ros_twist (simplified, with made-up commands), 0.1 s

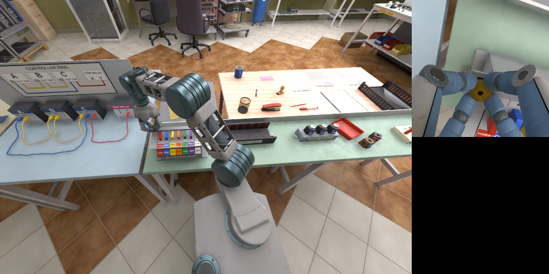R 529 376 162, 0 0 -100, -50 -86 0, 19, tips 0 -19 157, 19 0 157, 0 19 157, -19 0 157. Base. Camera 13 156 738, 59 -6 -81, -10 -99 0

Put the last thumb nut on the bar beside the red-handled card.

twist: {linear: {x: 0.000, y: 0.000, z: 0.005}, angular: {x: 0.00, y: 0.00, z: 1.69}}
gripper: {position: 0.023}
thumb: {thumb_x: 0.000, thumb_y: -0.023, thumb_z: 0.003}
index: {index_x: 0.024, index_y: 0.000, index_z: 0.001}
middle: {middle_x: 0.000, middle_y: 0.025, middle_z: 0.002}
ring: {ring_x: -0.024, ring_y: 0.000, ring_z: 0.003}
cmd_vel: {linear: {x: 0.000, y: 0.000}, angular: {z: 0.00}}
